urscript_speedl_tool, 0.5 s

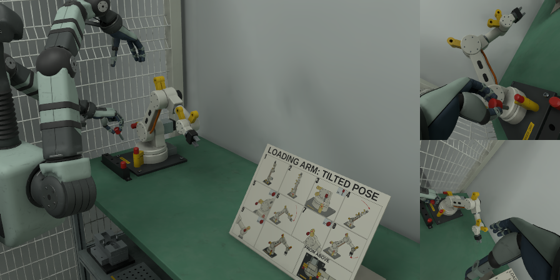R -259 294 1387, 0 100 0, 62 0 78, 81, tips 13 -10 103, 18 89 104, 3 90 105, -11 90 102. L -367 622 1668, 32 92 24, -87 39 -31, 16, tips 13 -25 104, 20 -53 105, 6 -54 105, -9 -36 47. Base. Camera 1657, 0 37 93, 100 1 0

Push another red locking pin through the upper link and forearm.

speedl(in_tool([0.000, 0.000, 0.000, 0.00, 0.00, 0.00]), a=5) # right
rq_move(0) # right
set_thumb([0.000, 0.000, 0.000]) # right
set_index([0.000, 0.000, 0.000]) # right
set_middle([0.000, 0.000, 0.000]) # right
set_ring([0.000, 0.000, 0.000]) # right
speedl(in_tool([0.033, -0.091, -0.096, 0.70, -0.19, 0.01]), a=5) # left
rq_move(252) # left
set_thumb([0.000, 0.000, 0.000]) # left
set_index([0.000, 0.000, 0.000]) # left
set_middle([0.000, 0.000, 0.000]) # left
set_ring([0.000, 0.000, 0.000]) # left
set_base([0.000, 0.000, 0.000])
